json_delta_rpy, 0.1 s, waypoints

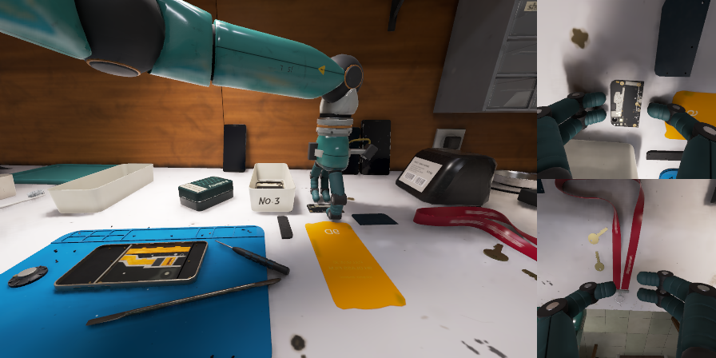R 381 -358 863, 0 -3 -100, 12 -99 3, 24, tips 0 -21 129, 12 20 131, -12 20 131. L 556 -91 750, 3 1 -100, -100 -6 -3, 48, tips 0 33 130, 12 -32 131, -12 -32 131. Base. Head 3 17. Camera 185 5 926, 95 5 -30, 5 -100 0

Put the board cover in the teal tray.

{"right": {"position": {"x": 0.0, "y": -0.1, "z": -0.7}, "rotation": {"roll": 0.6, "pitch": -0.1, "yaw": -0.6}, "grip": 0.20, "thumb": {"thumb_x": 0.0, "thumb_y": -0.9, "thumb_z": 0.9}, "index": {"index_x": 0.0, "index_y": 0.1, "index_z": -0.1}, "middle": {"middle_x": 0.0, "middle_y": 0.1, "middle_z": -0.1}}, "left": {"position": {"x": 0.0, "y": 0.0, "z": -0.2}, "rotation": {"roll": 0.0, "pitch": -0.2, "yaw": -0.1}, "grip": 0.21, "thumb": {"thumb_x": 0.0, "thumb_y": -12.0, "thumb_z": 0.0}, "index": {"index_x": 0.0, "index_y": 11.7, "index_z": 0.0}, "middle": {"middle_x": 0.0, "middle_y": 12.0, "middle_z": 0.0}}, "base": {"forward": 0.1, "left": -0.1, "turn_left": 0.0}, "head": {"pan": 0.3, "tilt": -0.1}}
